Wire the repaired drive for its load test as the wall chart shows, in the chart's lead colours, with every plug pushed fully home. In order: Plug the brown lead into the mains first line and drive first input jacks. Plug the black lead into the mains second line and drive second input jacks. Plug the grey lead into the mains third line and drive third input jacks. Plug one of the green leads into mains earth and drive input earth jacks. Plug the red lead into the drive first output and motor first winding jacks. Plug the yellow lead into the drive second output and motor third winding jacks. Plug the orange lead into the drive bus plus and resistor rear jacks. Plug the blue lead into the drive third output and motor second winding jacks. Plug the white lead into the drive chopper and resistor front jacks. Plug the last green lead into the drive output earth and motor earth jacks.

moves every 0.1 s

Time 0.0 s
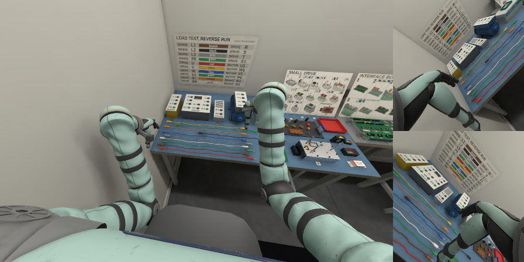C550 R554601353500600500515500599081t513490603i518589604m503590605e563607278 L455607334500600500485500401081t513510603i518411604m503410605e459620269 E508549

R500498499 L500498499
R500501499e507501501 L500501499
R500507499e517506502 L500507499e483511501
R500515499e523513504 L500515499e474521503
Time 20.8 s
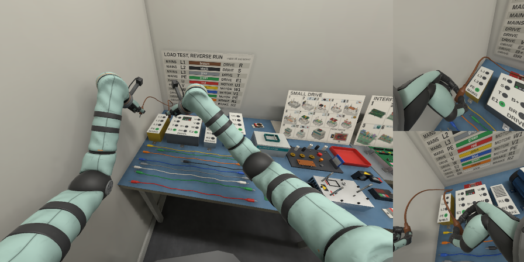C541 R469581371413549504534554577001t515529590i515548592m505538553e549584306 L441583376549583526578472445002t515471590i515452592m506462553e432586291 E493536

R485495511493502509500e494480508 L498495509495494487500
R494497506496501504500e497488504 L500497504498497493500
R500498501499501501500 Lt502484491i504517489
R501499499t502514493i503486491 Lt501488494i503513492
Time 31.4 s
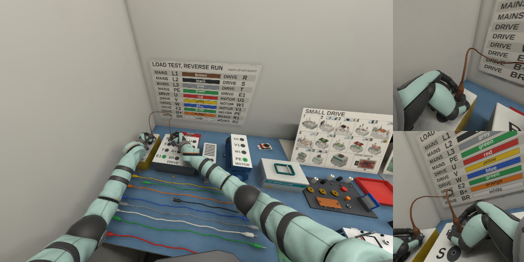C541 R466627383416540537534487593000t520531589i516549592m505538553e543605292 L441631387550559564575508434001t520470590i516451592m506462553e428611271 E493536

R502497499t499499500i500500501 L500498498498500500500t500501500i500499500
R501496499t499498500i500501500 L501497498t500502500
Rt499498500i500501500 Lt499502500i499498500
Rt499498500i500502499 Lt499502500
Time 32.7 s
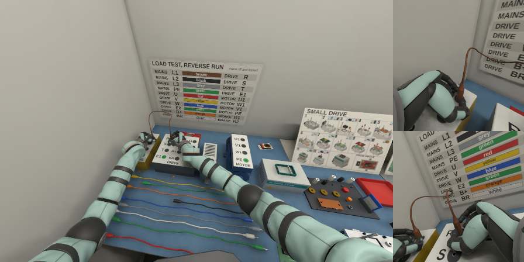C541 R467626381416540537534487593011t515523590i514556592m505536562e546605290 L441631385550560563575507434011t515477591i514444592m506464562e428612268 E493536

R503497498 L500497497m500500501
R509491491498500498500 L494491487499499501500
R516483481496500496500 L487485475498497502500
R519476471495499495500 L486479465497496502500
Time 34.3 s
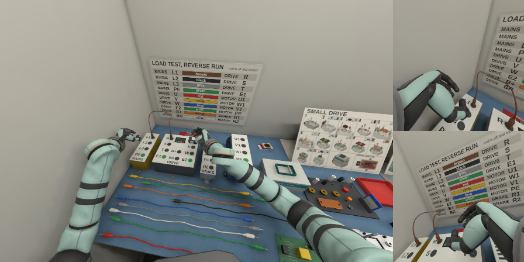C541 R495603360416540536534488593011t515523590i514556592m505536562e583610282 L435602360550560563575506434011t515477591i514444592m506464562e422619255 E493536

B493497495
B480492488
R502496496501500500500 B467488480
B456484473
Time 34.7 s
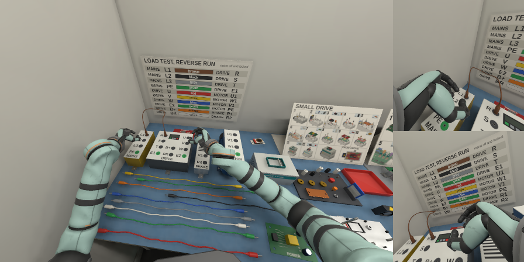C542 R496603358416541536534487593011t515523590i514556592m505536562e582610282 L436603358550560563575506434011t515477591i514444592m506464562e421619253 E493536

B449482469
R502498497 B446481467
B447481467
B452483470
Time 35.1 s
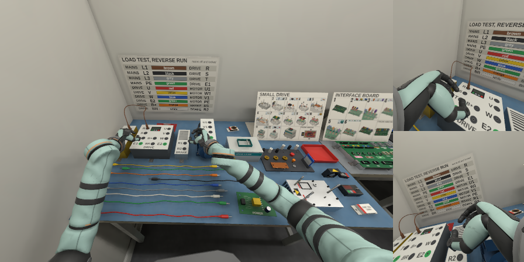C541 R495602360416540536534487593011t515523590i514556592m505536562e582611282 L435602360550560563575507434011t515477591i514444592m506464562e421619256 E493536

B462486476
B474491484
B487495492
hold
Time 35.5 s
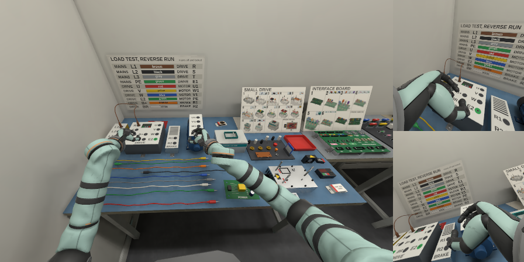C541 R494602361416540536534487593011t515523590i514556592m505536562e581611284 L434602361550560563575507434011t515477591i514444592m506464562e420619257 E493536

hold
hold
hold
hold
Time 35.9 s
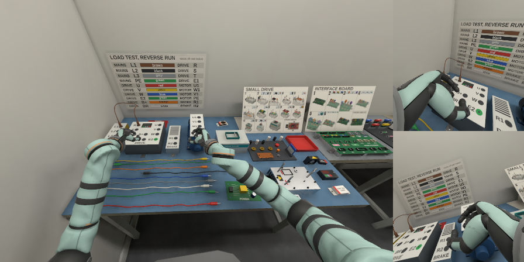C541 R495603359416540536534487593011t515523590i514556592m505536562e583610281 L435602360550560563575506434011t515477591i514444592m506464562e422619254 E493536

hold
hold
hold
R509501498499500494500 L501505498499501504500
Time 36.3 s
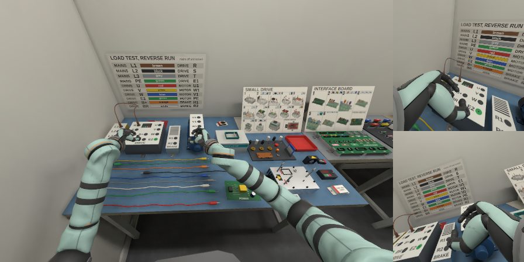C541 R495603360416540536534487593011t515523590i514556592m505536562e582610282 L435602360550560563575506434011t515477591i514444592m506464562e422619255 E493536

R519503494497499488500 L503510494498502509500
R528505492496498483500 L504514491497502513500
R534507491495498478500e532475508 L505517490496503516500
R538509491495498476500e532472507 L506520489495504518500
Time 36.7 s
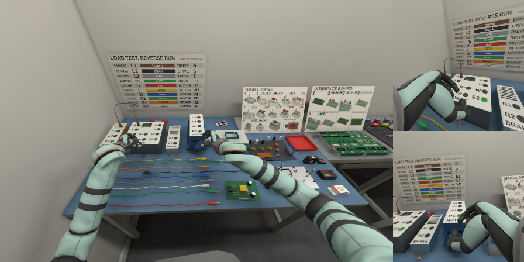C541 R509607356431565531527484595010t515523590i514556592m505536562e593603284 L436611356538573557569519430011t515477591i514444592m506464562e420620252 E493536

R539511491494498475500e529472505 L505521489493504520500
R539511490494497475500e526473503 L505519489492504521500
R538511489495497475500e523475501 L505517488490504522500
R537512489495497477500 L505514488488504522500
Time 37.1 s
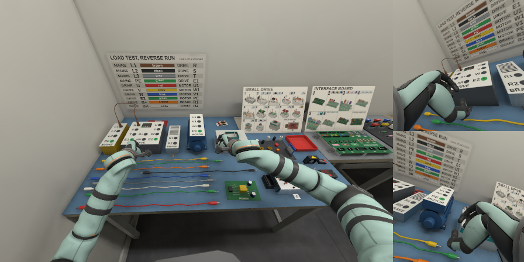C541 R527613352459588523518483597010t515523590i514556592m505536562e606592284 L438620351514589544557530423011t515477591i514444592m506464562e419620250 E493536

R535512490495497479500 L505511488487505521500
R533511490496497481500 L504508488486505521500
R531511491497497481500 L504507489486505521500
R532512492496497480500 L504507490486506520500e503495511
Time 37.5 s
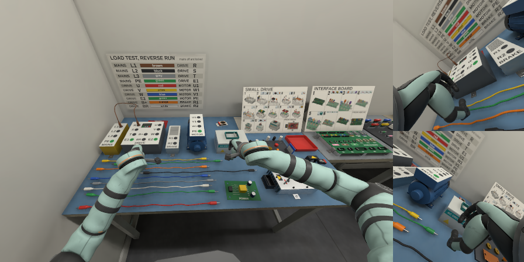C541 R543620348486598516508485598010t515523590i514556592m505536562e613585282 L439625346486596525540529413011t515477591i514444592m506464562e421619253 E493536

R534512492496497479500 L504506491486508519500
R536512493496497478500 L503506492486510518500
R537513494495497476500 L504507492486512517500
R537514495495497475500 L503509493486513515500
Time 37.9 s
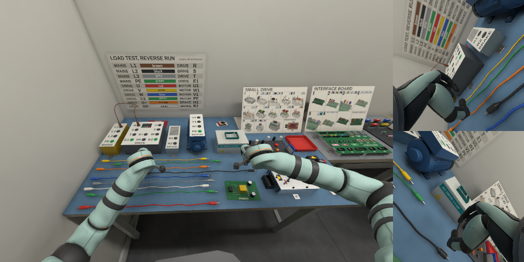C541 R560626345520598510498490599010t515523590i514556592m505536562e617579280 L440629342463592509518517403011t515477591i514444592m506464562e421618257 E493536

R535516496495497476500 L503511495487513513500
R528522496495498479500e497502503 L501517495489510510500
R520526497495499482500 L498522495490507507500e493496502
R511523498497500488500 L497522497493505504500
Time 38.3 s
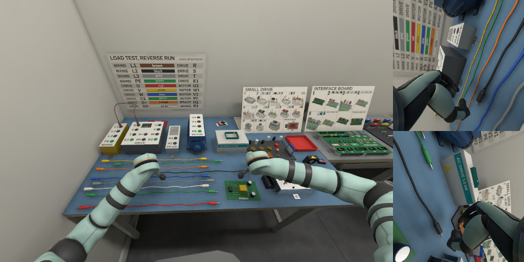C541 R573637344547588504494499600010t515523590i514556592m505536562e616580280 L440637340450587500503502400011t515477591i514444592m506464562e419616259 E493536

R504518498498501494500 L497517498496502502500
R501510498 L498509498
R499502498500500499500
L499499499
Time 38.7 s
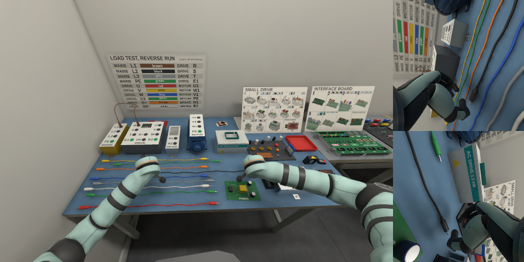C541 R574641343551586503495500600010t515523590i514556592m505536562e614583281 L439641340449586499502500400011t515477591i514444592m506464562e418616258 E493536

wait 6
R499498499
hold
hold
hold
R501503500500501500500 L499504499
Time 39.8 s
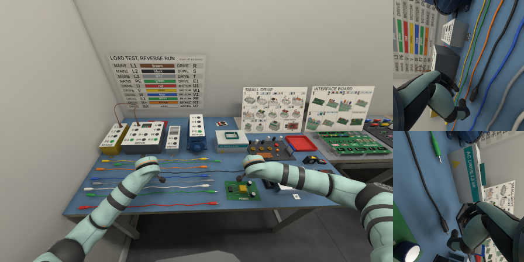C541 R573641343551586503495500600010t515523590i514556592m505536562e614583281 L439641340449586499502500400011t515477591i514444592m506464562e418616258 E493536

R502509501 L499510499
R501514501500502500500 L499514499
R501516500 L499515499
R501513500 L499513499
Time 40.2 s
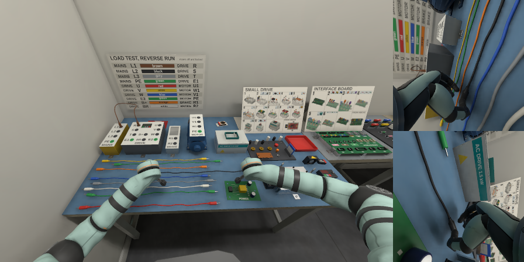C541 R574647344551586501497500600010t515523590i514556592m505536562e613586281 L439647340449586499502500400011t515477591i514444592m506464562e417616257 E493536

R500509499 L499509499
R499505499 L499505499
R500502499 L500503499
R500501499
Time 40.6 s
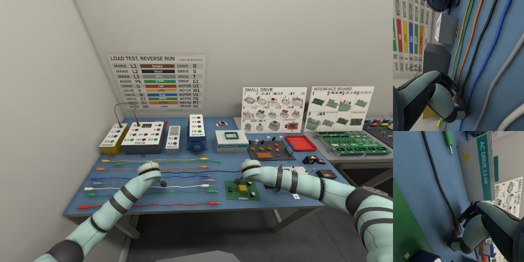C541 R574650345551586501497500600010t515523590i514556591m505536562e612588281 L439650340449586499502500400011t514477590i514444591m506464562e417616258 E493536

hold
hold
Rt500504501i500496501 Lt501496500i501505500
hold
Ri500495500
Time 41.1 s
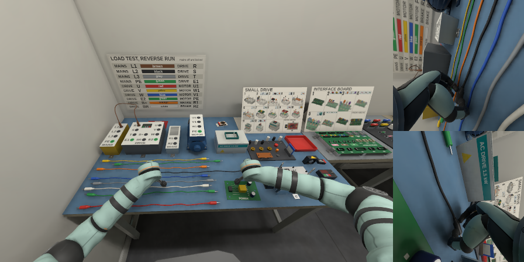C541 R574650345551586502497500600008t514525591i514555592m505536562e612588281 L439650341449586499502500400008t514475590i515445591m506464562e417616258 E493536

Rt501503500i501495500 Li500505500
Ri501495500 Lt500498500
Rt501500500i501495500 Lt500500501i500504501
Rt500496500i500498500 Lt500504500i500504500
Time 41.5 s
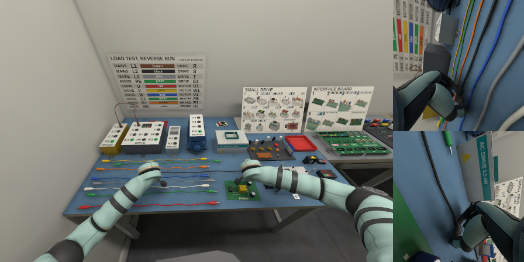C541 R574650345550586502497500600004t514528590i515551591m505536562e612588281 L439650341449586499502500400004t514473590i515448591m506464562e417616258 E493536

Rt501504497i501494497m500500499 Li500505500
Rt502512494i502489494m500500497
Rt502517491i503485491
Rm500500497 Li500504501
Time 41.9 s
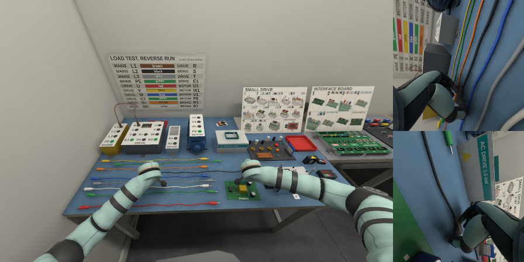C541 R574650345550586501497500600002t514528589i515549590m506536560e612588281 L439650340449586499502500400007t514476590i515450591m506464562e417616258 E493536

Rt502516491i503484491m500500497 Li500504501
Li500504501
Rt502516491m500500497 Li501505500
Li501505500
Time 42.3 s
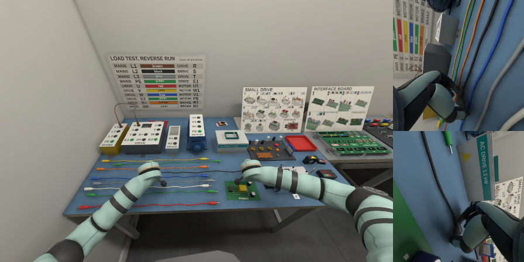C541 R574650345550586502497500600002t515529589i516549590m506537557e612588281 L439650341449586499502500400006t514477590i515452592m506464562e417616258 E493536

hold
Rm500500498 Li500501500
Lt501493498i501506497m500500499
Lt501485494i502512492m500500497
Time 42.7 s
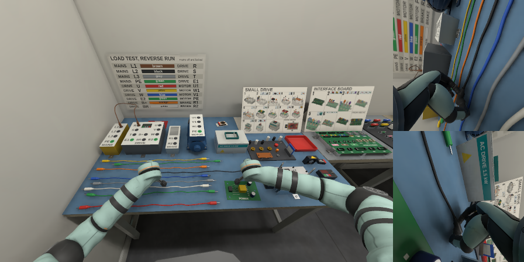C541 R574650345550586502497500600002t515529590i516549591m506537555e612588281 L439650340449586499502500400005t514477590i516453591m506464562e417616258 E493536

Rm500501498 Lt502481491i504517488
Lt502482491m500500497
Lm500500497
L499501498i504518489
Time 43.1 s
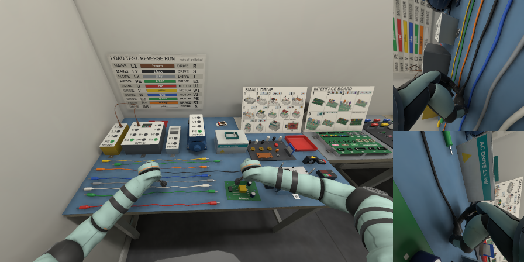C541 R574650345550586502497500600002t515529590i516549591m506537553e612588281 L439650340449586499502500400002t514473589i516454591m506464559e417616258 E493536

R499498499 L499499498m500500497
R499493499 L500494498t502483491i504518488
R498485499 L501487498
R497479498t502513493i502487492 L501480499t502485493i503516490m500500497e501498505
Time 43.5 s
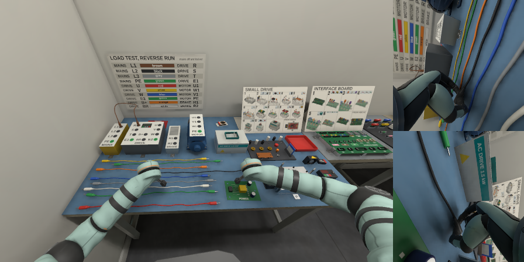C541 R574647344550586501497500600002t515529590i516549591m506538553e613587280 L439647340449586499502500400002t514473590i516454592m506464556e418616257 E493536

R497478498t501508496i501491495m500501499 L502477499t502490496i503512493e502498506
R497482499t501506497i501492496 L502482499t502492496i502511494e503499505
R498491499500501500500 L501491499500499500500m500499499e503499503
R499496499 Lm500499499
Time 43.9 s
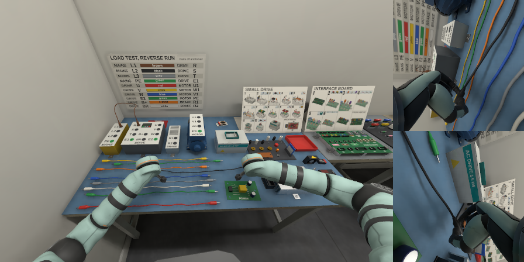C541 R573640344551586501497500600003t515528590i515549591m506538552e613584281 L440641340450586499502500400002t514473590i515454592m506464554e419616259 E493536

hold
hold
R500499499
hold
R496491500e499495505 L502491499501500500500
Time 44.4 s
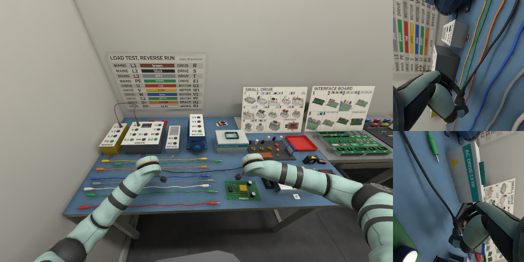C541 R573640344550586501498500600003t515528590i516549591m506539552e613585281 L440640340449586498503500400003t514474590i516454593m506463553e419616259 E493536

R489476502499501502500 L506477498502501501500
R481463505498503505500 L508464499504500501500
R472455508497505510500 L506456502506499499500t501490496
R465454511497508514500 L502455505508498496500t501488495i503513492e507495511
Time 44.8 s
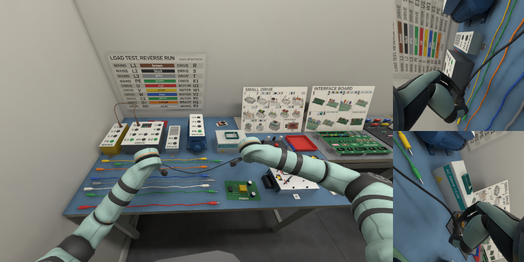C541 R563624347540591495503504600003t515528590i516549591m506539552e610581287 L443624341450587505503507400003t514474590i516454592m506463553e423616261 E493536

R461456514497510517500 L498457507509497493500t501486493i503515490e503493512
R459459516497511520500 L494460509509497492500t502487494i503514491
R458463516497512522500t501509496i501491494m500499501 L491463509510496491500t501491496i502511494
R457466516497513522500t501511495i502489493 L491465511510495489500
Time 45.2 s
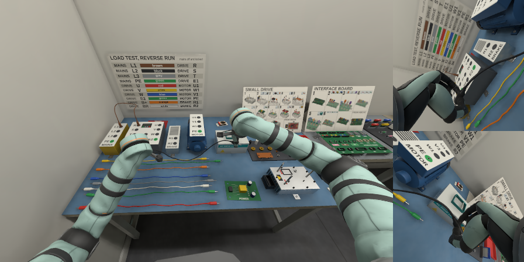C541 R544607354509599486519512597003t515528590i515549591m506538552e600576298 L441607345462591515511521403003t514474590i516454593m506463553e424613265 E493536

R456468516497513523500t502512494i503488492 L491468512509494488500
R456472516498512523500t502514493i503486491 L492471515508492486500e505490515
R454475515498512523500t502516492i503485490 L494474517506489484500e510488518
R452477514498513523500t502517491i504484489 L495477519504487482500e512485521
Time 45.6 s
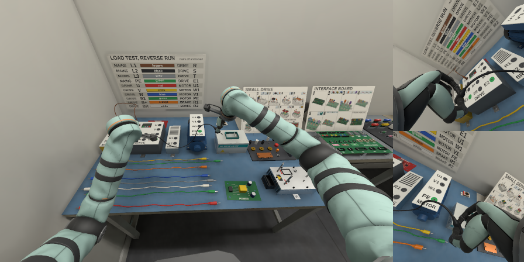C541 R522596361472594483531526592002t515529590i516548591m506538553e588573306 L438596353481596521530525408003t513473590i517454593m506463553e428609272 E493536

R451479513498512522500t502518491i504483489 L496479520502487480500t502489495i501512492e506480522
R452482513498511521500 L497481521501486479500t503487494i502514490e501477522
R453485511498511521500 L498483521500486478500t503485493i502515489e498476521
R455488510498510519500 L499485520500486478500t504484491i503517487e501477519
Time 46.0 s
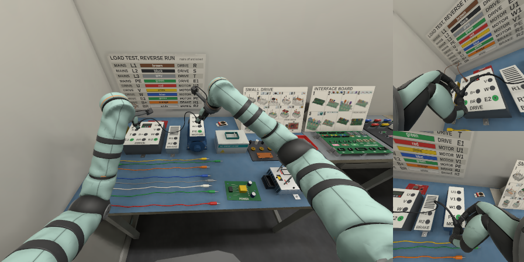C541 R500588367441580486536540584001t515529590i515548591m506538553e574573310 L438589363510598520555511418002t513473590i516454593m506463553e430600281 E493536

R457488509498509518500 L500486520499485479500t504482490i504518486e501477517
R458489509499509517500 L501488519499485479500t504481489i504519485e501477516
R459492509499509517500 L501490519499486478500e503479514
R460492507499508516500 L501491519498486479500t503481490e500479513
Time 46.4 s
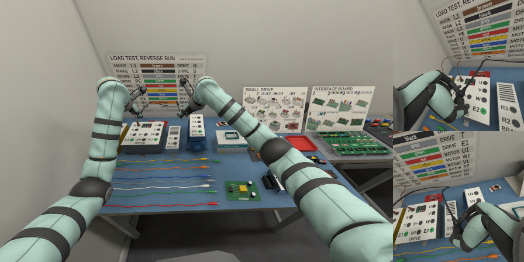C541 R481584372422562493534553578001t515529590i515548591m506538553e561574311 L440584372537590522572487432002t514473590i516455593m506463553e431590288 E493536

R463493507499508515500 L501492518498486480500e499480512
R468495506499507513500 L502494515499488482500e502483509
R475495504500505510500 L502495511499491486500e503487506
R485497502501504506500 L502496506499494491500
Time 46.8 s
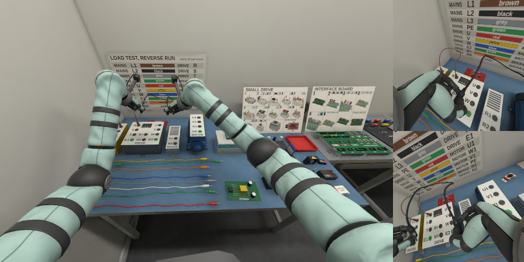C541 R467581375412547499531560574001t515529590i515548591m506538553e551574310 L441582379554580527577467446002t513473590i516455593m506463553e432583292 E493536

R495499500i504482487
R500498499500500501500t501513493i503486490 Lt504485493i503516489
Rt501508496i502489493m500501499 L501498498501500500500t503490495i502512492m500499499
Rt501506498i502491495 Lt503492497i502510494
